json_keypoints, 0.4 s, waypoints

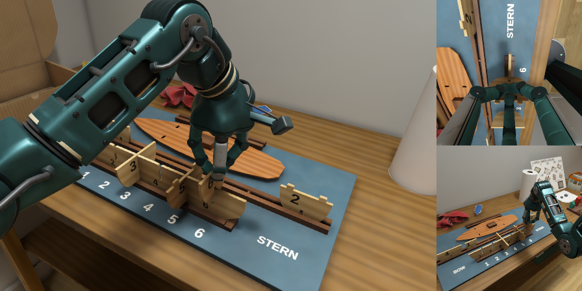R 425 160 129, -3 3 -100, -98 -21 2, 0, tips 0 -6 150, 6 3 150, -11 6 152. Camera 290 -215 452, 28 78 -56, 95 -32 3
{"arm": {"points": [428.3, 157.3, 249.2, 434.7, 162.5, 129.0, 414.8, 158.2, 129.5], "thumb": [0.0, -6.4, 150.0], "index": [5.6, 3.3, 150.2], "middle": [-10.9, 6.3, 152.3]}}

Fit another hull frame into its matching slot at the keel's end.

{"arm": {"points": [428.3, 157.8, 217.9, 444.5, 165.1, 97.6, 405.0, 156.6, 98.5], "thumb": [0.0, 12.7, 137.2], "index": [-19.5, -10.9, 128.8], "middle": [19.4, -11.1, 128.6]}}
